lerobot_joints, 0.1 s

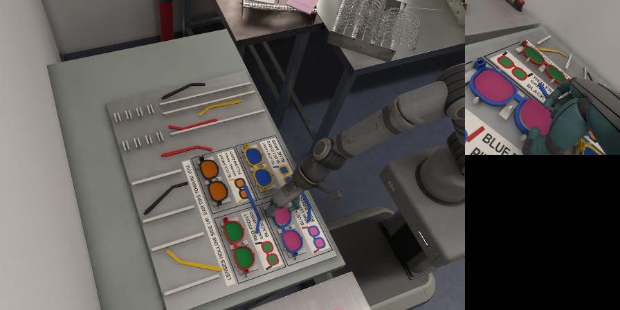R joints 14 27 -5 121 99 19 -108, 493 -69 29, 1 14 -99, 100 -1 1, 21, tips 14 15 90, 14 62 91, 5 37 58. Torso joints 569. Base. Camera 864 303 1088, -25 -46 -85, -93 35 9
{"j1.pos": 14.0, "j2.pos": 27.3, "j3.pos": -4.7, "j4.pos": 120.8, "j5.pos": 99.2, "j6.pos": 19.2, "j7.pos": -107.9, "grip.pos": 26, "thumb_x.pos": 13.5, "thumb_y.pos": 15.4, "thumb_z.pos": 90.5, "index_x.pos": 13.6, "index_y.pos": 62.0, "index_z.pos": 91.4, "middle_x.pos": 5.1, "middle_y.pos": 36.6, "middle_z.pos": 57.6, "t1.pos": 569.4, "forward.pos": 0.0, "left.pos": 0.0, "turn_left.pos": 0.0}

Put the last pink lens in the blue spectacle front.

{"j1.pos": 13.9, "j2.pos": 27.7, "j3.pos": -4.8, "j4.pos": 120.9, "j5.pos": 101.0, "j6.pos": 19.3, "j7.pos": -109.7, "grip.pos": 24, "thumb_x.pos": 13.4, "thumb_y.pos": 16.7, "thumb_z.pos": 89.7, "index_x.pos": 13.5, "index_y.pos": 60.0, "index_z.pos": 91.1, "middle_x.pos": 5.0, "middle_y.pos": 36.6, "middle_z.pos": 57.5, "t1.pos": 569.4, "forward.pos": -0.1, "left.pos": 0.1, "turn_left.pos": 0.0}
